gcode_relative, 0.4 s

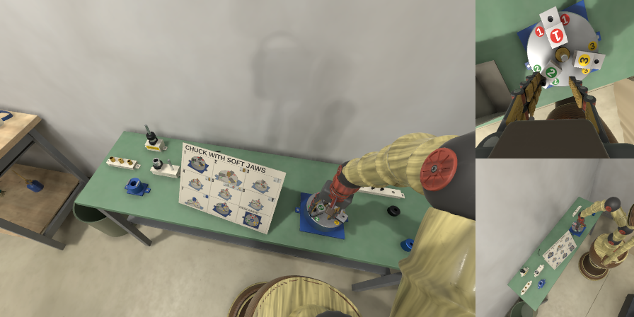R 437 -45 118, 0 1 -100, -32 -95 -1, 59. Base. Camera 47 211 921, 58 12 -81, 21 -98 0

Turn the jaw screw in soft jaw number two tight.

G91 G1 X-6.9 Y11.9 Z-1.3 A0.0 B0.0 C0.0 S56.9
